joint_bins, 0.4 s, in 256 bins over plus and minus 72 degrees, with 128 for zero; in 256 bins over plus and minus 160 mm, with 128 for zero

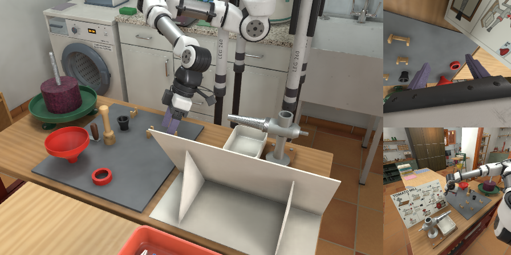R joints 69 105 -95 124 -106 81 -63, 710 -107 986, 33 -27 -90, 83 54 14, 80. Torso joints 688. Base. Camera 1400 291 1558, -74 -34 -58, -41 91 -1

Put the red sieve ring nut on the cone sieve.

128 124 109 113 92 108 109 186 128 128 128 128
